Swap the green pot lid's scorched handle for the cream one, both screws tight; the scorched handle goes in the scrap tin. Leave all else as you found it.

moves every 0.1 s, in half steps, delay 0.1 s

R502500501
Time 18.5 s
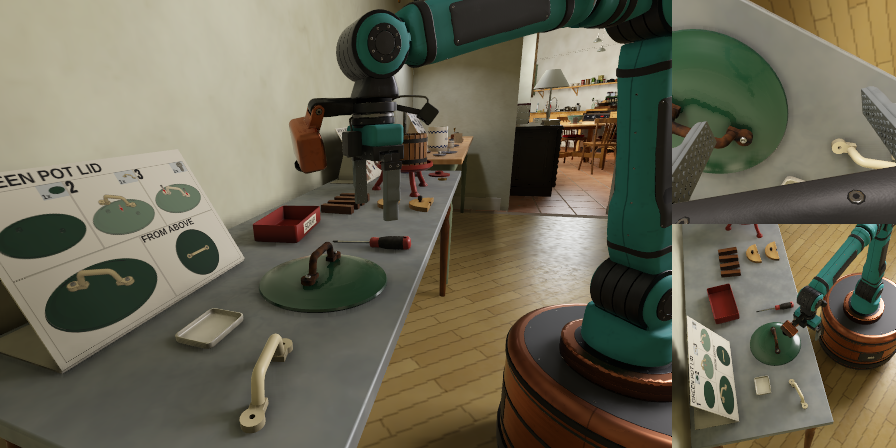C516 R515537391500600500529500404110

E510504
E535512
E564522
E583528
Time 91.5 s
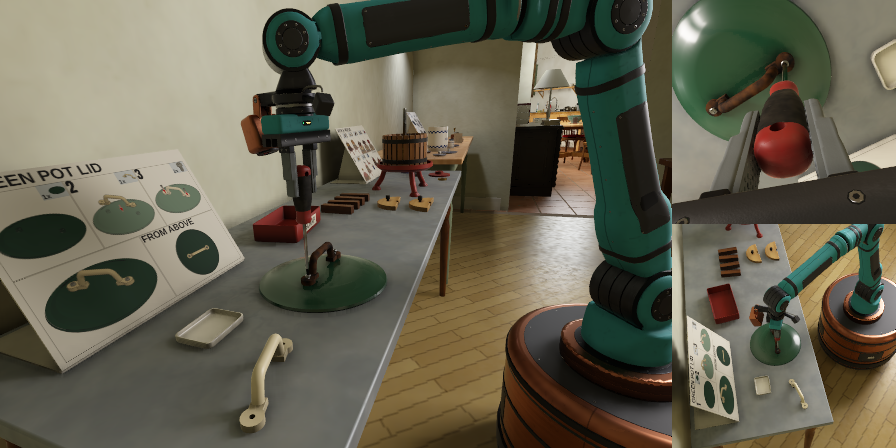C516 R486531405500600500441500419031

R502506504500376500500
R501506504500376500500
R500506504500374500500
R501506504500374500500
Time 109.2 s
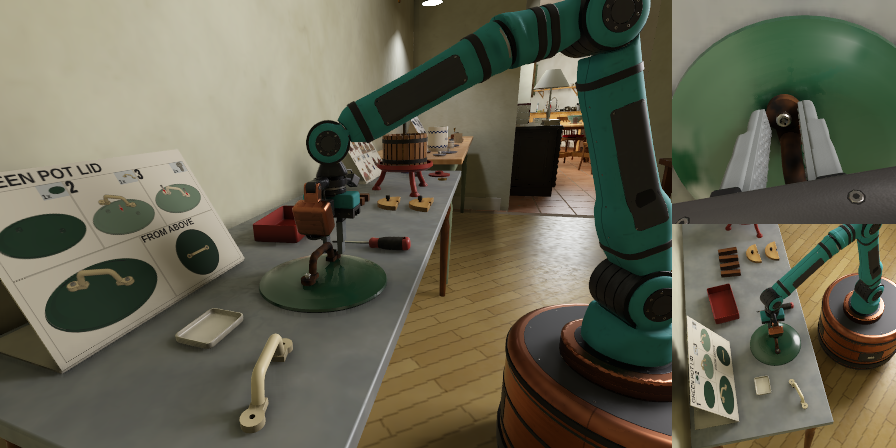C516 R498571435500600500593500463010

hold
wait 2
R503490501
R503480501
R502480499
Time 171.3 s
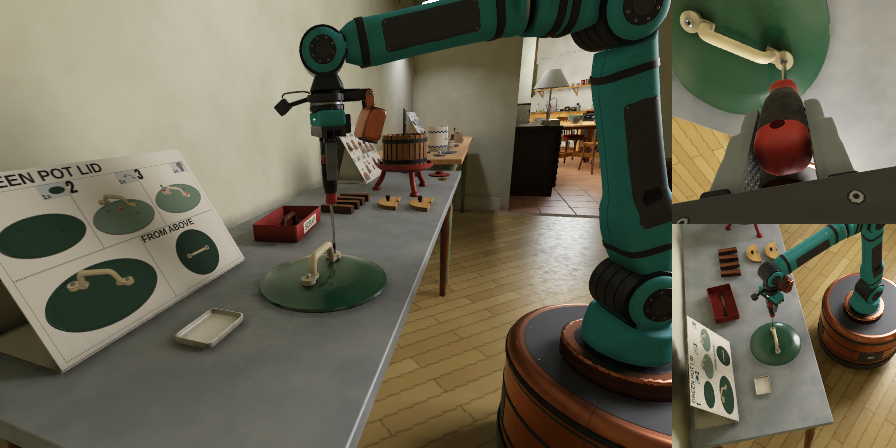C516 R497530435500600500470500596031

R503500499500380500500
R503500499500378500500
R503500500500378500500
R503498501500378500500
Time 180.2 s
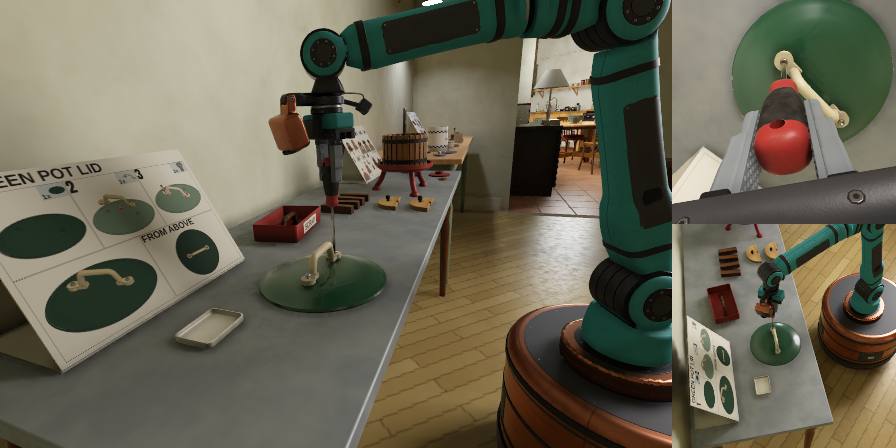C516 R498532436500600499544499410031

R503506499503626499500
R504506499502624500500
R504506500500624500500
R504506499500624500500
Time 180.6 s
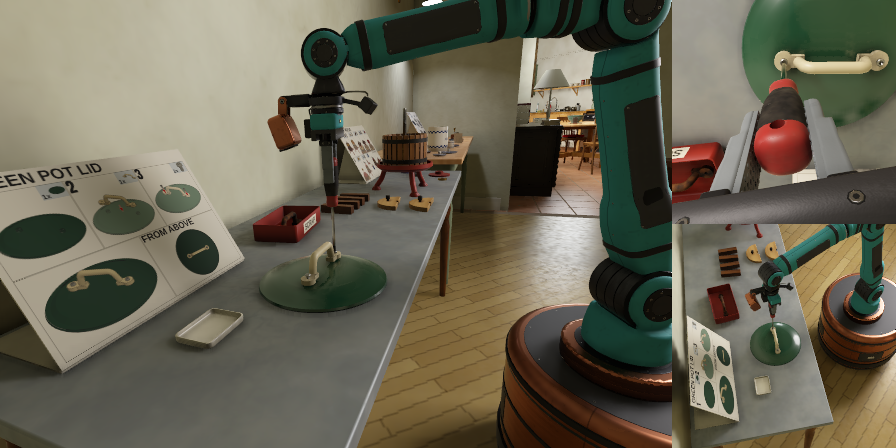C516 R498532436499600500465499406031

R502506499501624497500
R502506499501624497500
R501506499500624497500
R501506498501624498500
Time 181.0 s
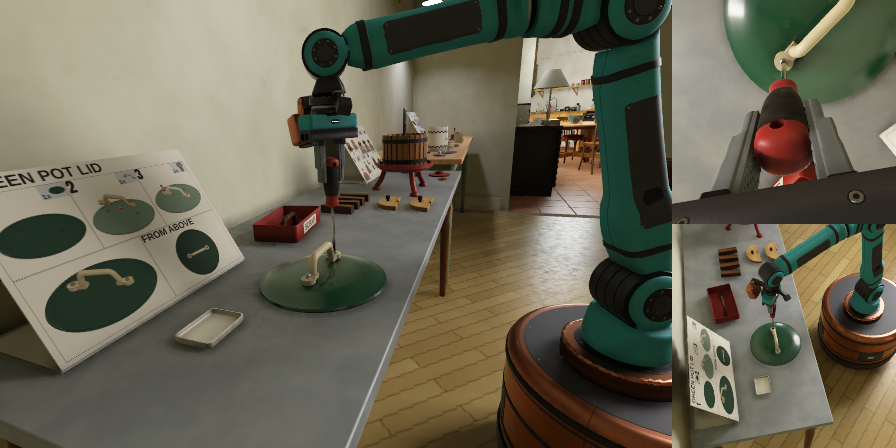C516 R498532436499600500412499452031

R501506498501624498500
R502506498500626498500
R502506500500626500500
R502506500500624500500
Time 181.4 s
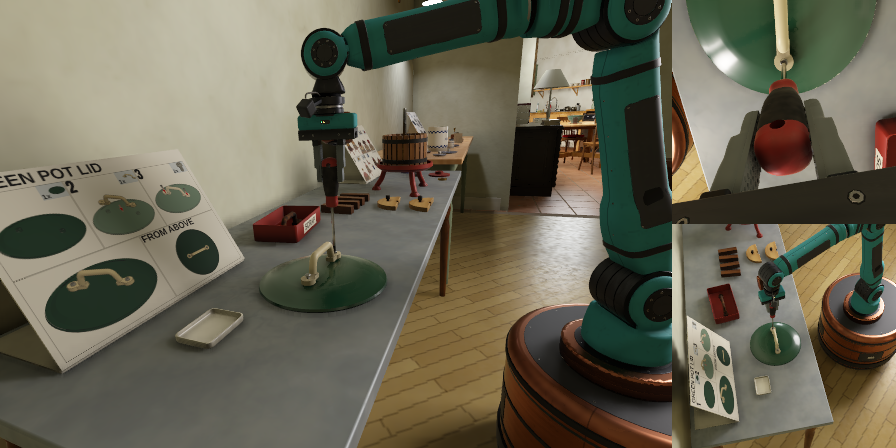C516 R498532435499600500405499530031

R500506500499624498500
R500506500499624498500
R500506500499618499500
R503506499500580500500
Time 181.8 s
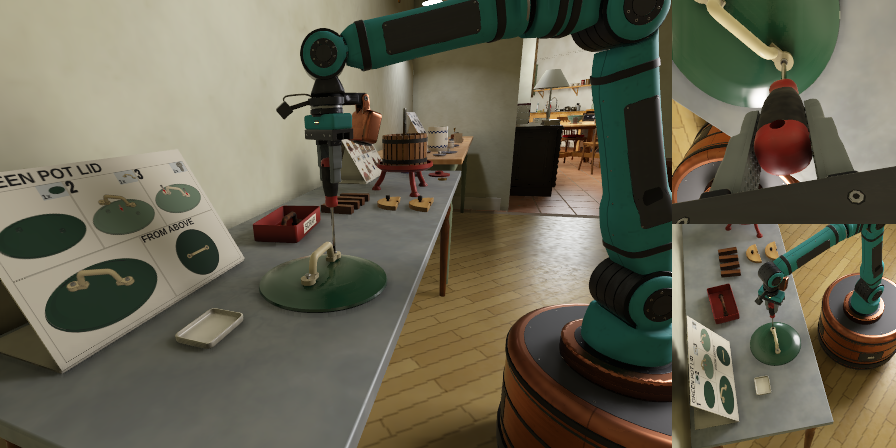C516 R498532435500600500456500590031

hold
hold
hold
R502496500
R502488500500494500500
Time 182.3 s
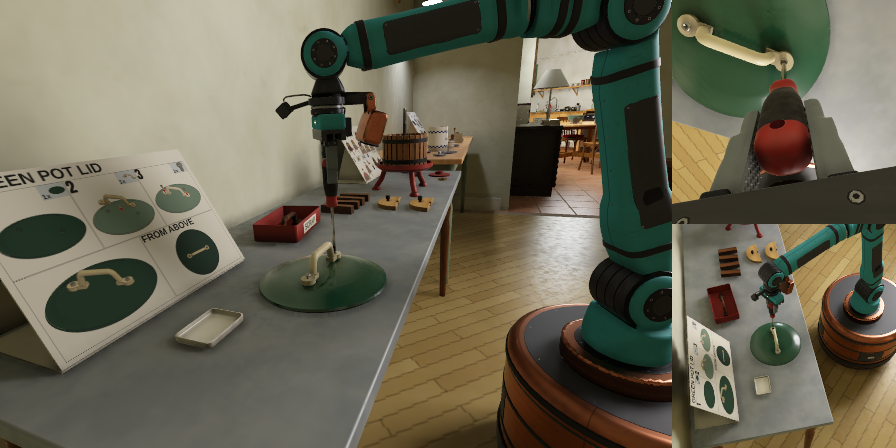C516 R498532435500600500479500598031

R502486500500456500500
R502490498500414500500
R503498499500386500500
R503500499500380500500
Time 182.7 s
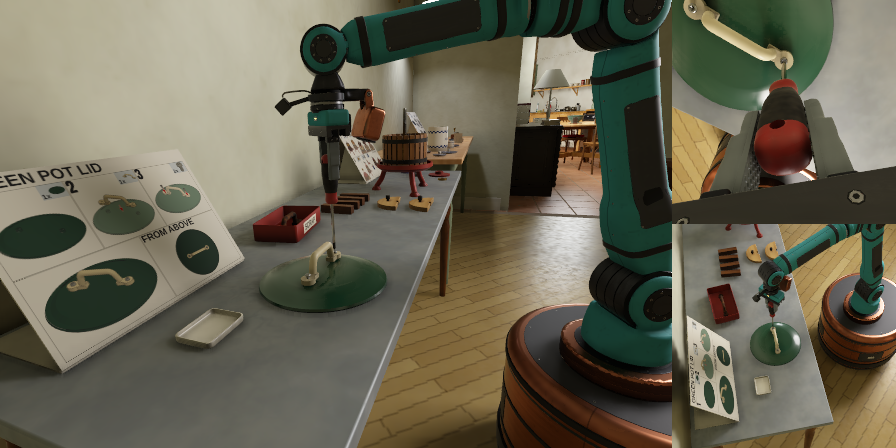C516 R498530435500600500455500589031

R503500500500378500500
R503498500500378500500
R503500501500378500500
R503500501500378500500
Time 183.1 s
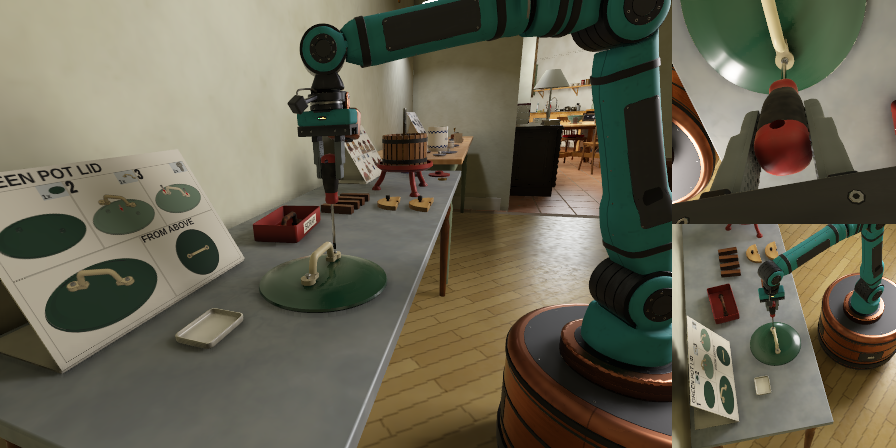C516 R498530435500600500404500529031

R504500502500378502500
R504500500500378502500
R504500501499378502500
R502500501500378500500
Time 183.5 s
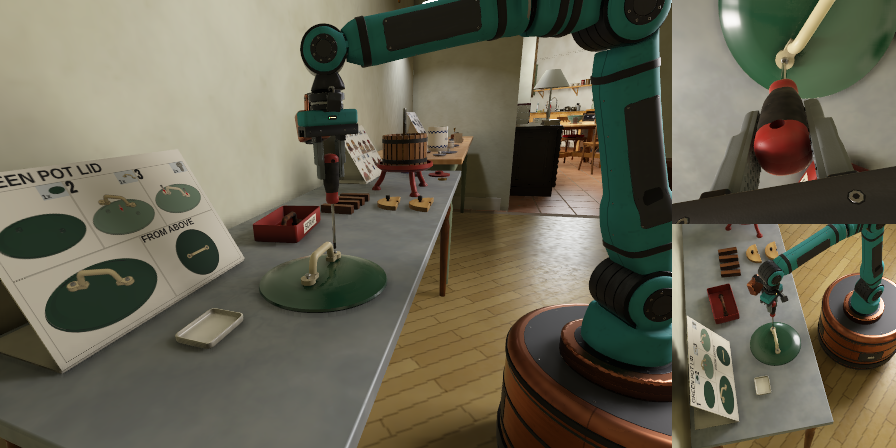C516 R498530436500600500418500443031

R502500501500378500500
R500500500500378500500
R502500499500378500500
R502500499498378501500
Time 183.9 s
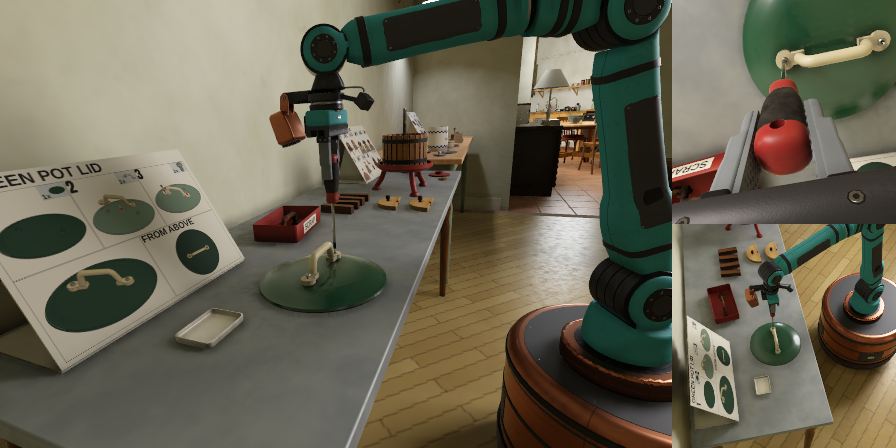C516 R498530436500600500484500401031

R502500502498376500500
R502500502500376500500
R502500501500378500500
R501500498500378500500
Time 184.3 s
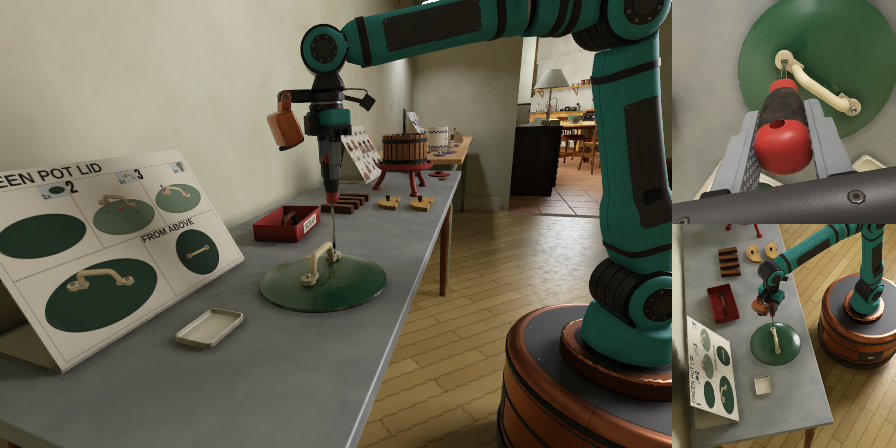C516 R498530436500600500561500421031

R500500500499378499500
R500500500500378500500
R500500500500378500500
R502500500500386500500
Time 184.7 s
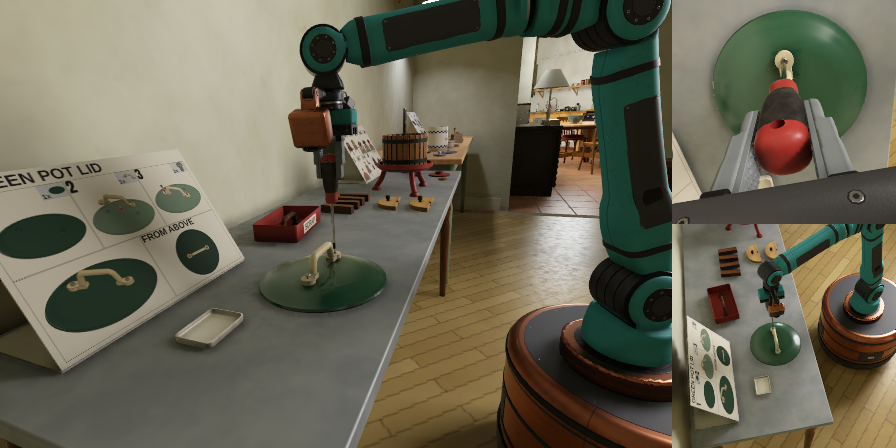C516 R497530436500600500599500489031

R502510500500422498500
R502518500500470500500
R502518501500532500500
R502510501500578500500
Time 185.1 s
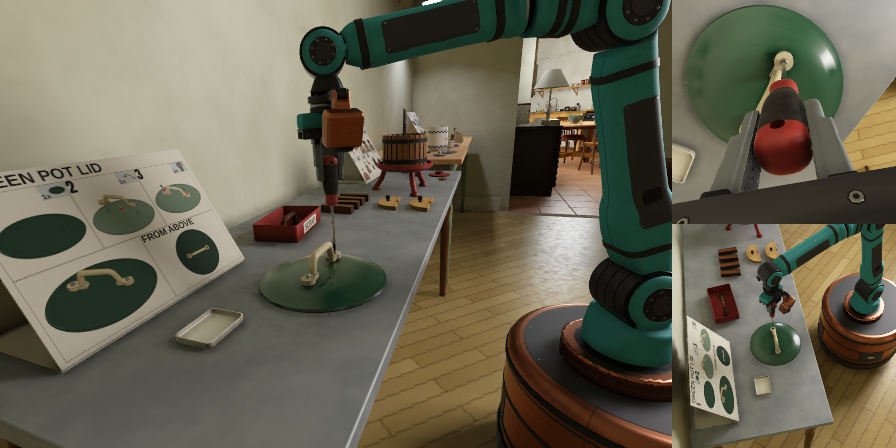C516 R497531436500600500595500532031

R502506501500604500500
R502506500500610500500
R504506500502612500500
R502506500502612500500
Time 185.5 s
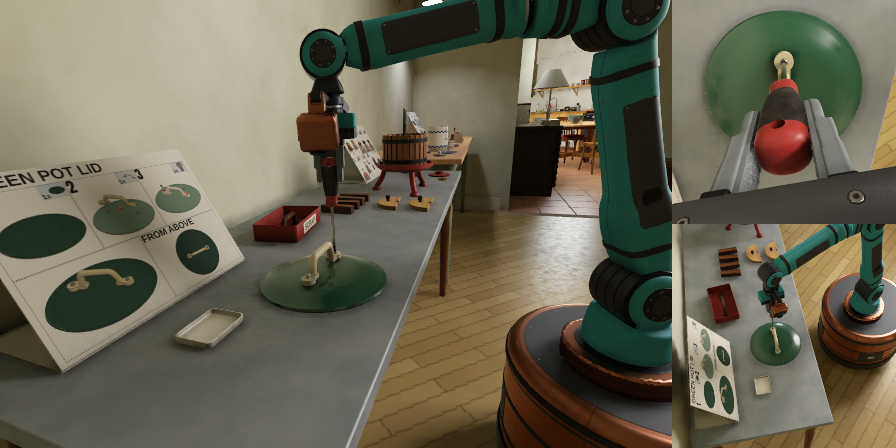C516 R498532436500600500597500475031

R503506501500612500500
R503506500500612500500
R503506500501612501500
R503506499503612499500
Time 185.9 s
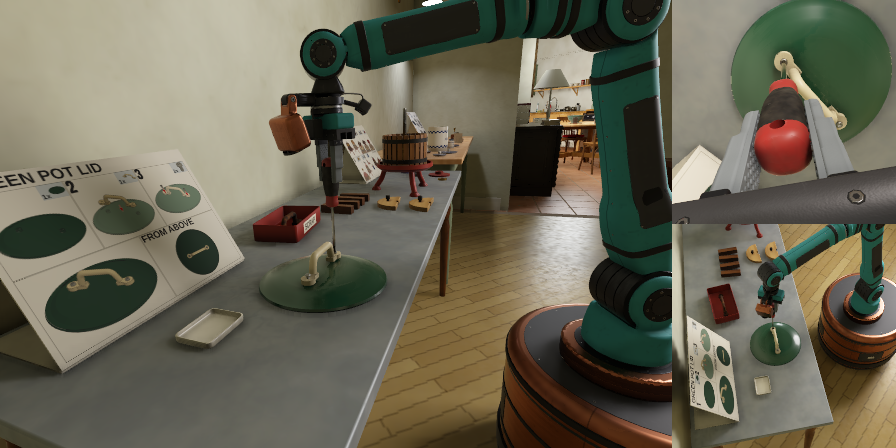C516 R498532436500600499556499417031

R503506499500612500500
R504506501500606500500
R502506500502572500500
R502506500
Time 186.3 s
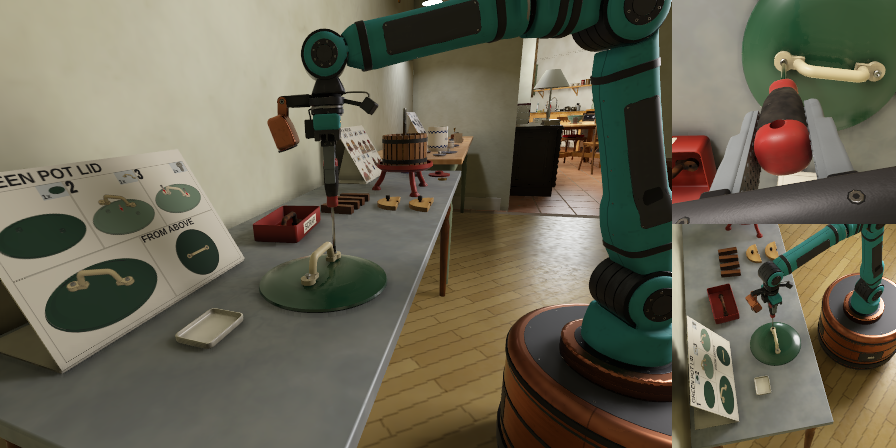C516 R498532436500600499488499401031

hold
hold
R502506501500528500500
R502506501500552500500
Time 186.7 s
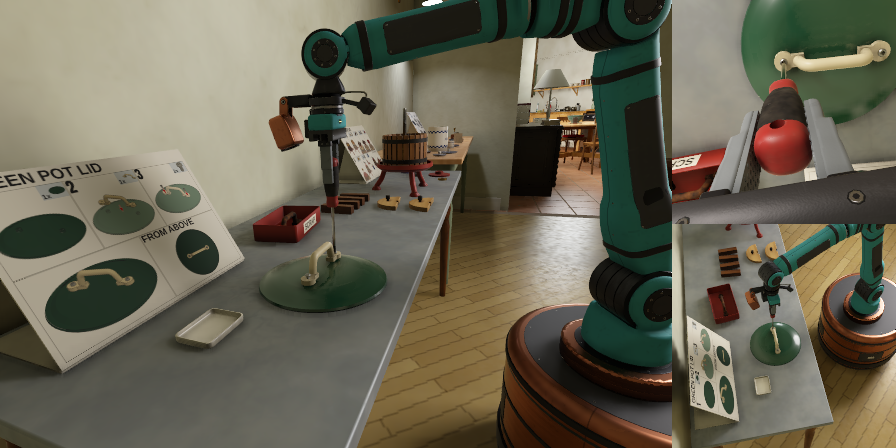C516 R498532436500600500474500403031

R502506499501568497500
R502506499501572497500
R502506499502572499500
R503506500500568500500
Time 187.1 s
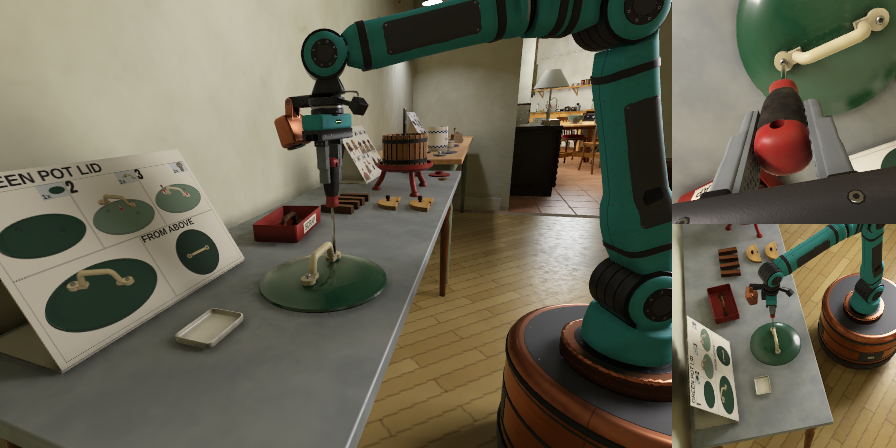C516 R498532436500600500436499423031

R503506500501548499500
hold
hold
hold
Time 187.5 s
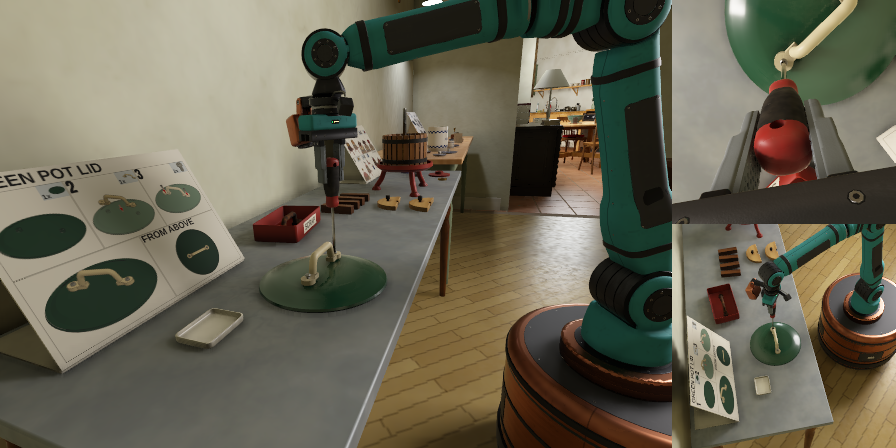C516 R498532435499600500419499441031

R503506500501522498500
R503506500501536498500
R502506501501532498500
R502506501501518498500
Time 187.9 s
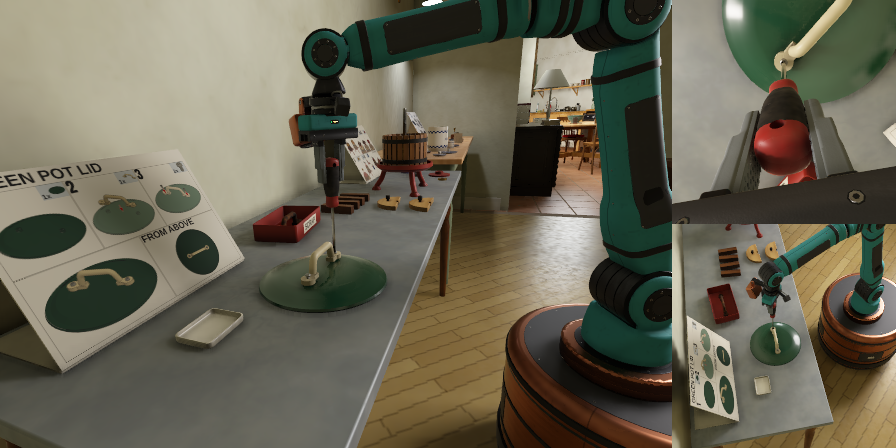C516 R498532435499600500414499449031

hold
hold
R504506502500498500500
R504502502500492500500
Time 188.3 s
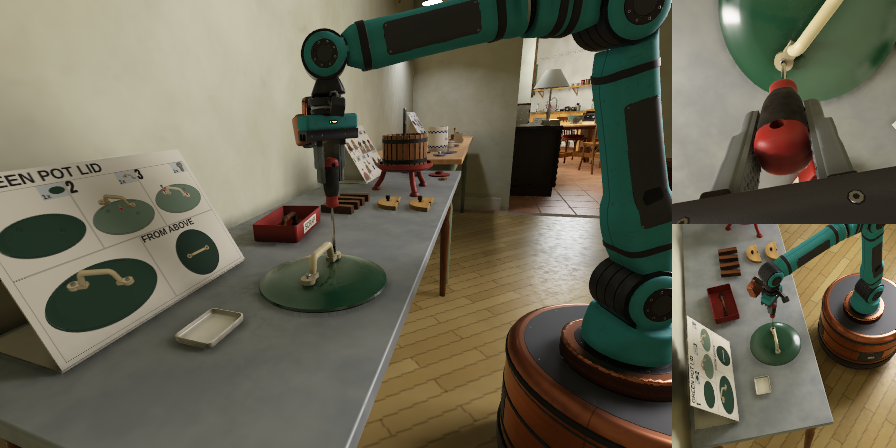C516 R498532435499600500411499454031

R502482501501492498500
R501456498501490498500
R499432490501468498500
R495430481500440500500
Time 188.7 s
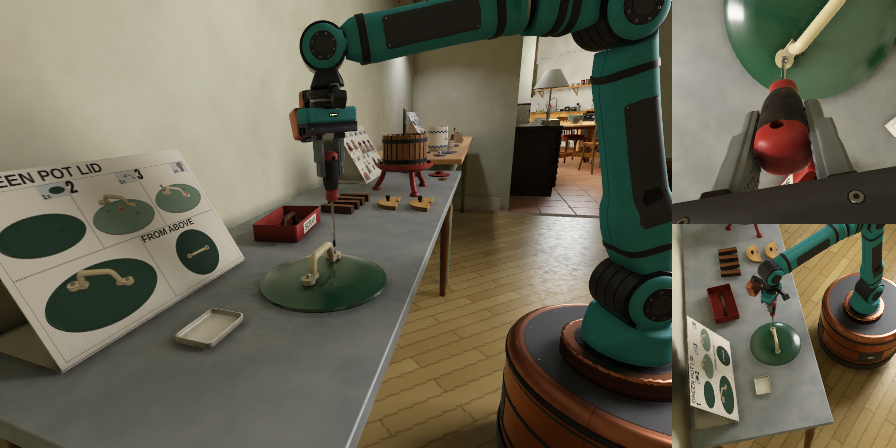C516 R498527435500600500414500448031

R489454473500414500500
R486480467500396500500
R482498465498388501500
R484502465498386501500
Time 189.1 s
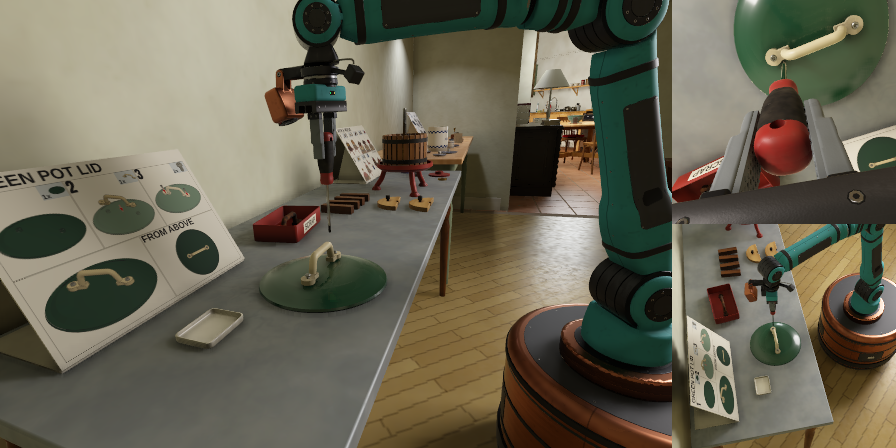C516 R495519430500600501457501410031

R483502466498386501500
R484500464500386500500
R483502464500384500500
R483502464498384500500
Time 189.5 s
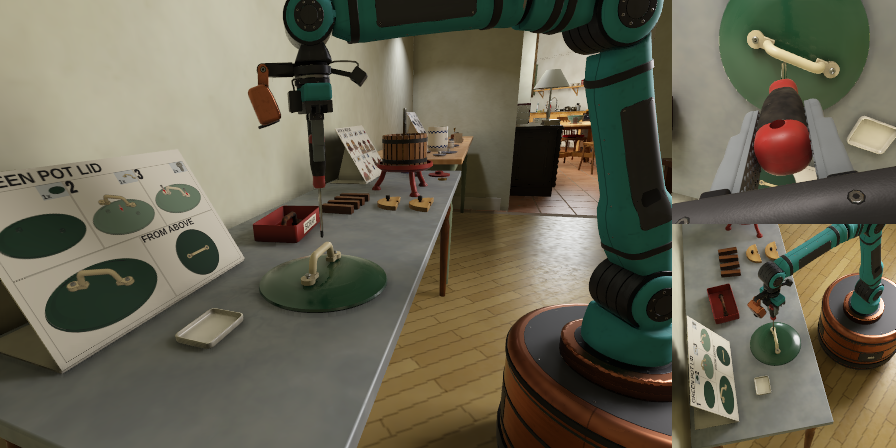C516 R492519423500600500531500405031

R483502464498386499500
R483500464498386499500
R485502465500386500500
R484502465500384500500
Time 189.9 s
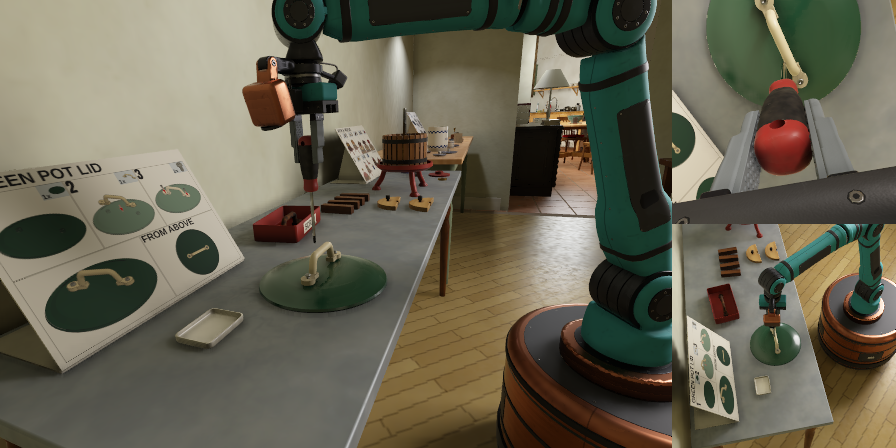C516 R488520416500600500592500461031

R484502463500384500500
R484500465498388500500
R487500470498406500500
R489500478500428500500
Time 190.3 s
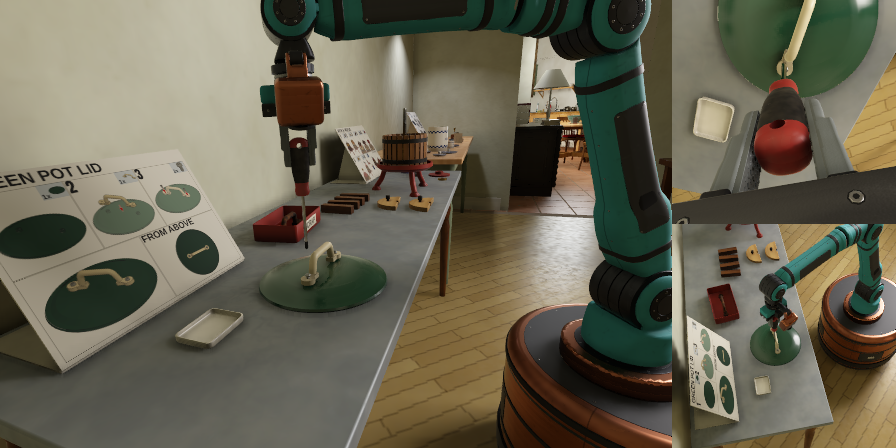C516 R485520410500600500597500525031

R494502487500460500500
R498502495500484500500
hold
R503500499500500500500
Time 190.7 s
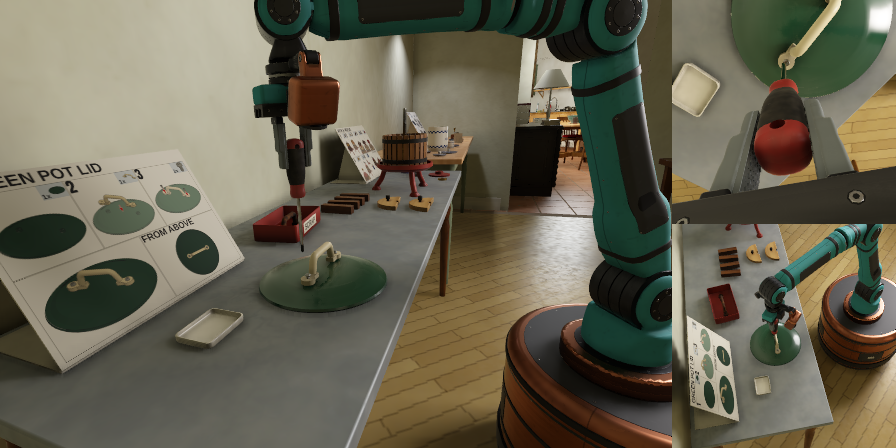C516 R483520407500600500588500548031

hold
hold
R502498501
R502498501500498500500
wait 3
R506510494
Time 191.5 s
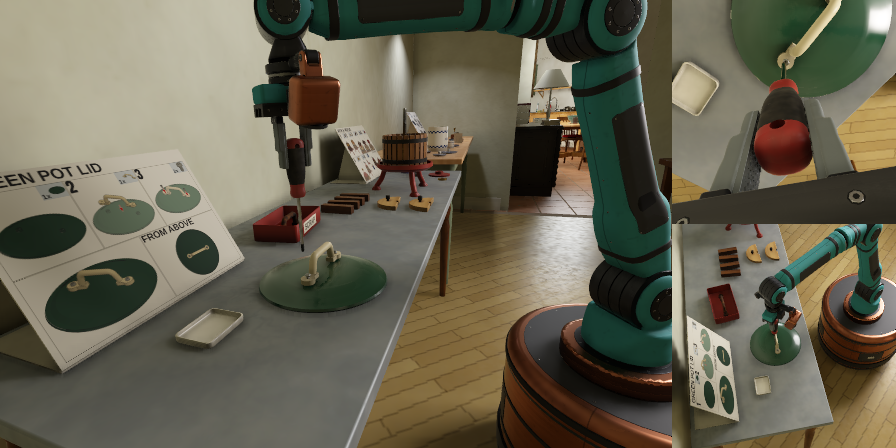C516 R483520408500600500587500549031

R509524489
R510542485
R510554490
R507546492
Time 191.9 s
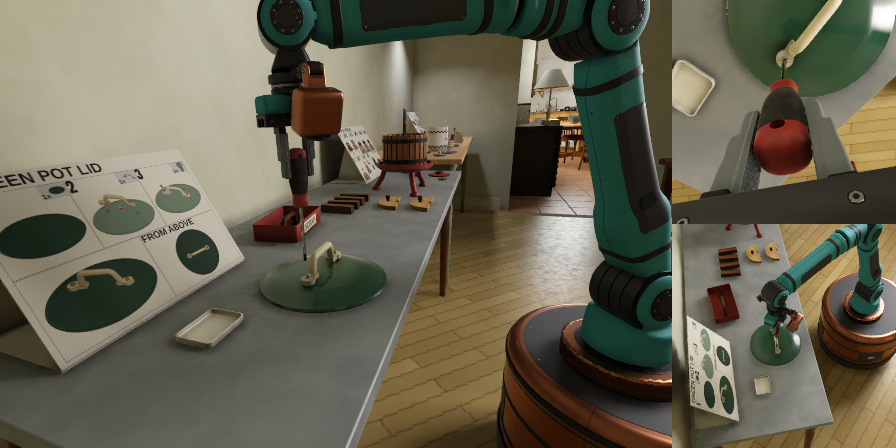C516 R485525406500600500587500549031

R504532497
R503516499
R502510501
hold
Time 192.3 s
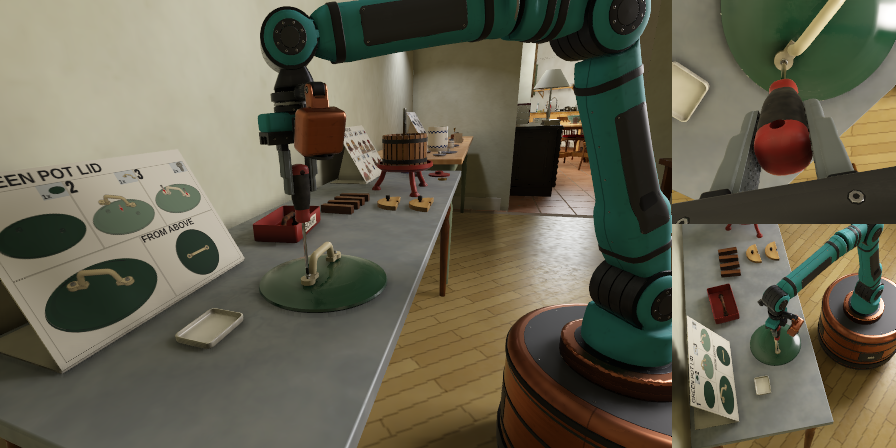C516 R485531405500600500587500549031

hold
R503508499500546500500
R503508499500590500500
R502508501500618500500
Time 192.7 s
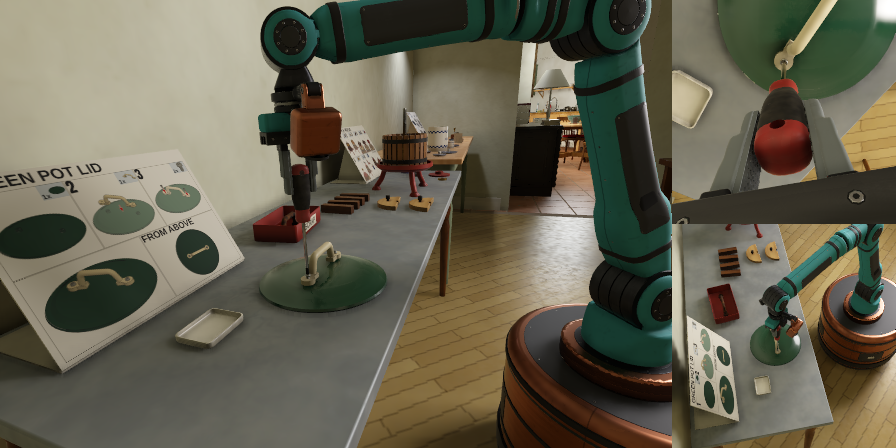C516 R485531405500600500594500533031

R502508500500622500500
R502508502500624502500
R504508501500624502500
R503506501501624502500
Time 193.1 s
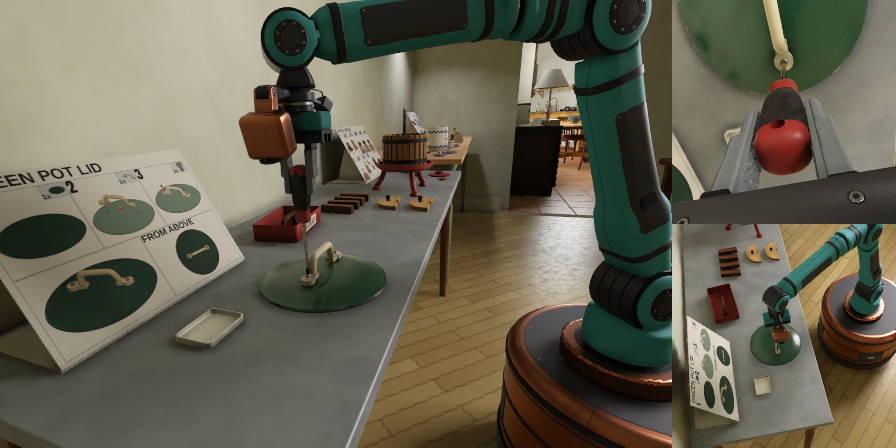C516 R485531405500600500590500456031

R503506501500624500500
R501506499500624500500
R503506499502624501500
R503506499502624501500
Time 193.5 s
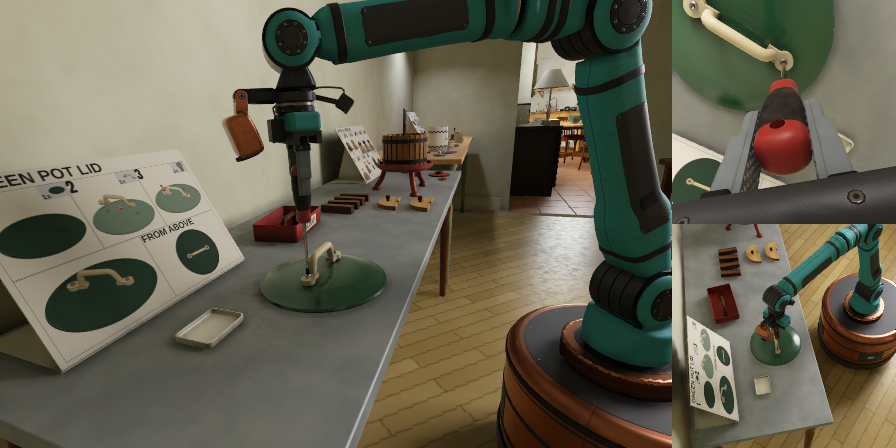C516 R485531405500600500520500402031

R502506500500624500500
R502506500500622500500
R502506500502622500500
R502506499502624499500
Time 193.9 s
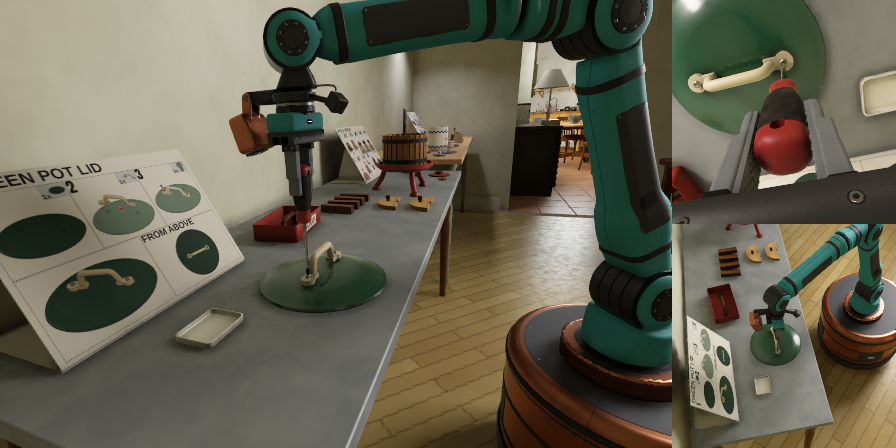C516 R486531405499600500443499418031

R500506500502624499500
R501506501501624499500
R502506501501624498500
R502506501501624498500
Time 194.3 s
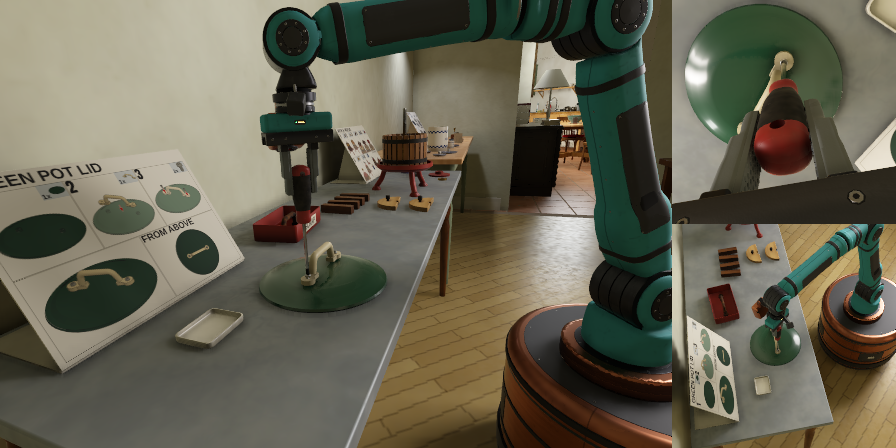C516 R485531405499600500401499485031

R502506500500624498500
R502506500502622498500
R502506499501622498500
R502506499501624497500
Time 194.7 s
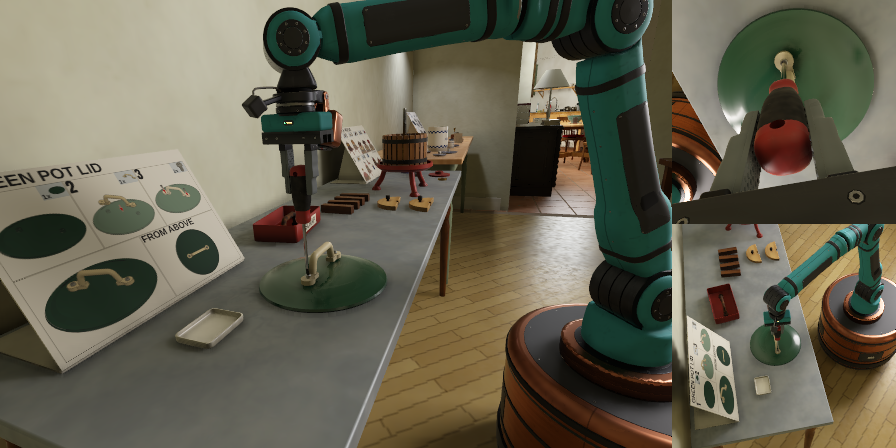C516 R485531405499600500415499553031

R501506502499616498500
R502506501498578499500
R502506501499536497500
R503506499501510498500
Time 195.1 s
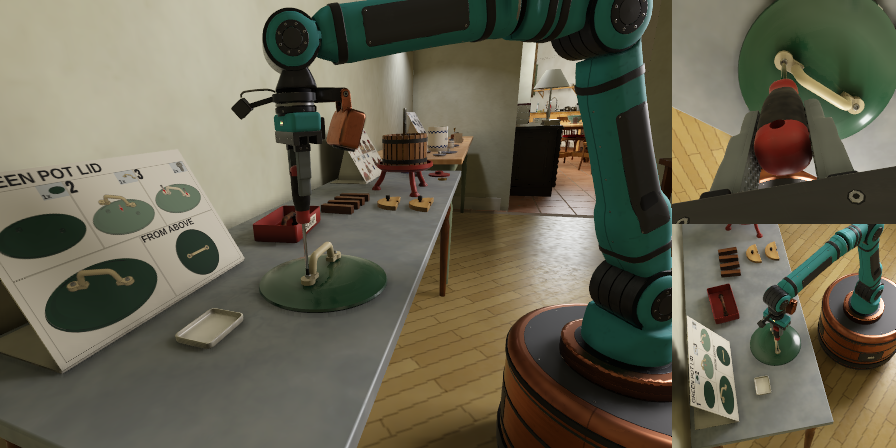C516 R485531405500600500463500593031

hold
hold
hold
R502494501
R502486501501492498500
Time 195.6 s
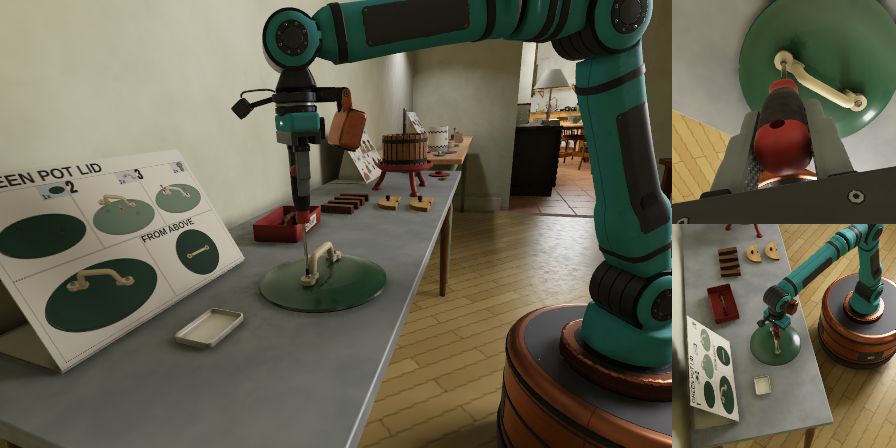C516 R485531405500600500465500594031

R502484501501454498500
R503490499500412500500
R503498499500386500500
R503500500500380500500
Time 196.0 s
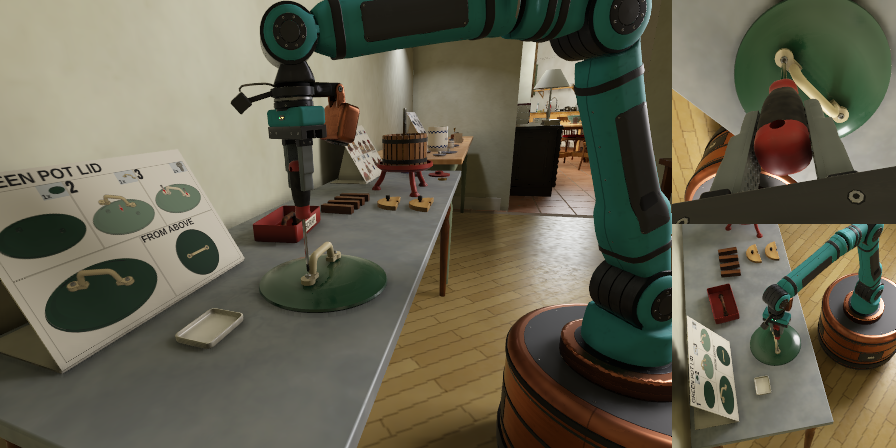C516 R485529405501600500433500575031

R503500500500378500500
R503500501498378501500
R503500501498378501500
R502500502500378502500
